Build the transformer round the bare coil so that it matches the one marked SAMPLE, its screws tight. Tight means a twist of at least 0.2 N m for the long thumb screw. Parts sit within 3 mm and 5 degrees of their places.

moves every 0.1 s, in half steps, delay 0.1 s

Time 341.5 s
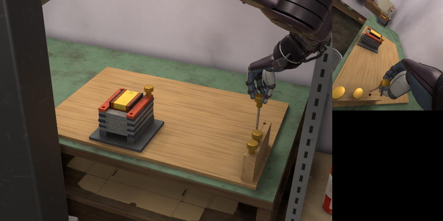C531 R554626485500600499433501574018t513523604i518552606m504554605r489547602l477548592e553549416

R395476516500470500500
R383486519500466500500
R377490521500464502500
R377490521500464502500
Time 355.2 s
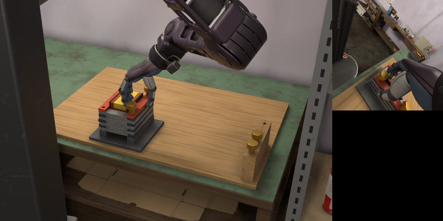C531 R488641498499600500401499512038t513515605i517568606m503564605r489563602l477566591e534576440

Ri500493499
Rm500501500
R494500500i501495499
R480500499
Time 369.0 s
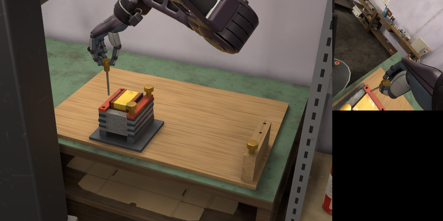C531 R467619504500600500401500512017t513524604i518552605m503555605r489548602l477549591e531575452

R494516500
hold
R498502498
hold
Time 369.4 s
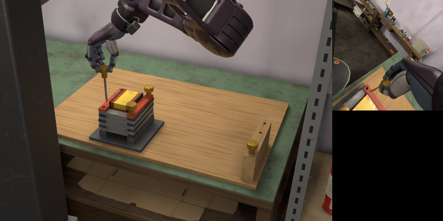C531 R466622504500600500401500512017t513524604i518552605m503555605r489548602l477549591e530576452

hold
hold
R498500498
R494500494
R492502492
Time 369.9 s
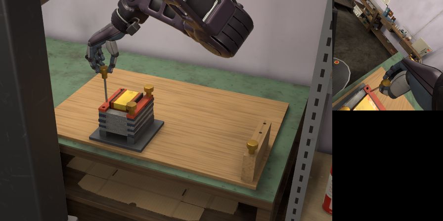C531 R466622503500600500401500512017t513524604i518552605m503555605r489548602l477549591e530576451

R493502490
R493502490
R493502490
R492502492
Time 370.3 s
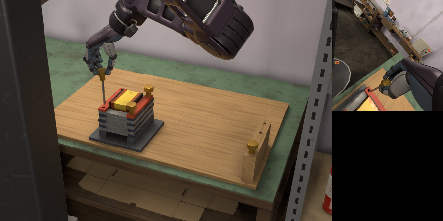C531 R465623501500600500401500512017t513524604i518552605m503555605r489548602l477549591e530577450

R494502496
R496504500
R498508500
R498512500
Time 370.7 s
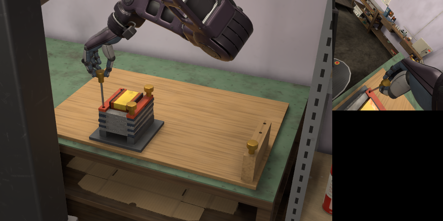C531 R464624500500600500401500512017t513524604i518552605m503555605r489548602l477549591e530577450

R498512500
R498510498502500500500
R498510498
R498510498
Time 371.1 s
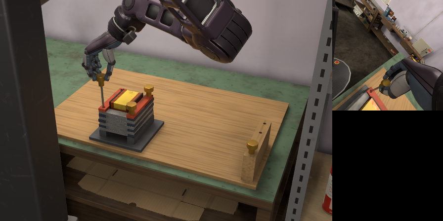C531 R464626500499600500401499512017t513524604i518552605m503555605r489548602l477549591e529578449

R498510500
R498512500
R498512500
R498510500
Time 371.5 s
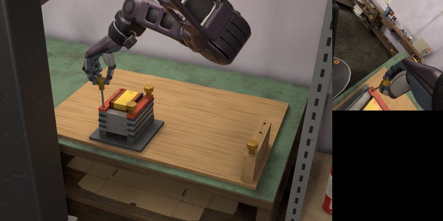C531 R464629500499600500401499512017t513524604i518552605m503555605r489548602l477549591e529579449

R498510500
R496510500
R496510500
R498510500
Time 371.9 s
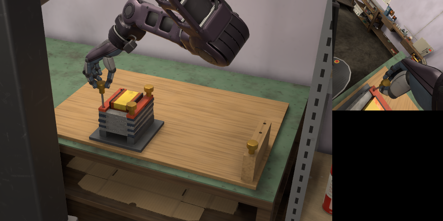C531 R464631500499600501401499512017t513524604i518552605m503555605r489548602l477549591e528579448

R498512500
R498512500
R498510500
R498510498
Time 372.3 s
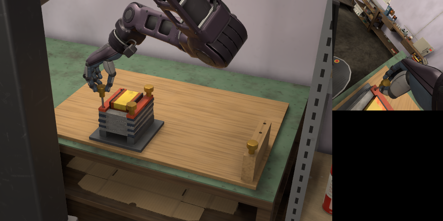C531 R464634500499600501401499512017t513524604i518552605m503555605r489548602l477549591e527580448

R498512498
R498512500
R498510500
R498510500
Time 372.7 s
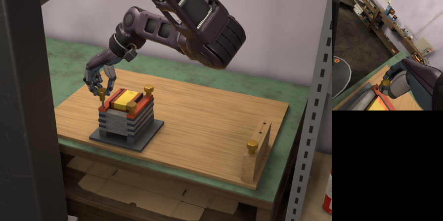C531 R464636500499600501401499512017t513524604i518552605m503555605r489548602l477549591e527580448

R498510500
R498510500
R498512500
R498512500
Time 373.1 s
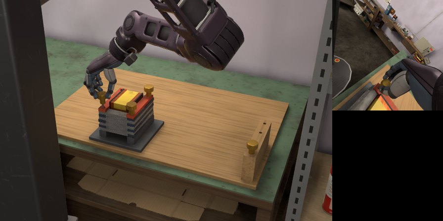C531 R464639500499600500401499512017t513524604i518552605m503555605r489548602l477549591e526581448

R498510500
R498510500
hold
R498498500
